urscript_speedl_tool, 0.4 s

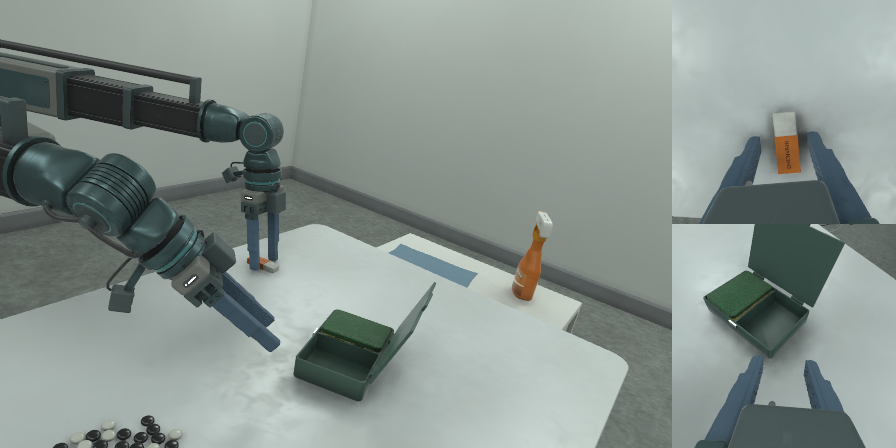R -31 360 544, 71 68 18, 25 -1 -97, 40. L -71 433 886, 13 99 -7, -50 0 -87, 46. Camera 449, 6 36 93, 99 -15 0

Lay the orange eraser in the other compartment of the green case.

speedl(in_tool([0.000, 0.000, 0.000, 0.00, 0.00, 0.00]), a=5) # right
rq_move(128) # right
speedl(in_tool([0.000, 0.000, 0.000, 0.00, 0.00, 0.00]), a=5) # left
rq_move(201) # left
